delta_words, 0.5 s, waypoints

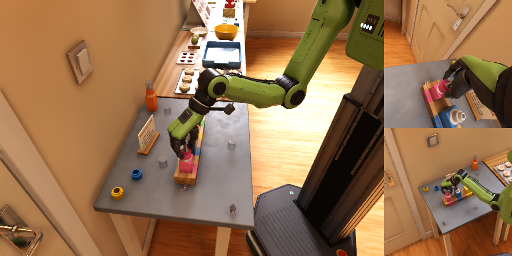R -32 540 519, 0 100 0, -86 0 -51, 14, tips 5 25 125, 26 63 126, 6 45 69, -10 42 61. Base. Camera 657, -1 65 76, 100 2 0

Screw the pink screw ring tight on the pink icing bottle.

R right 1 close 11t516517495i492484494m500500500r500500500
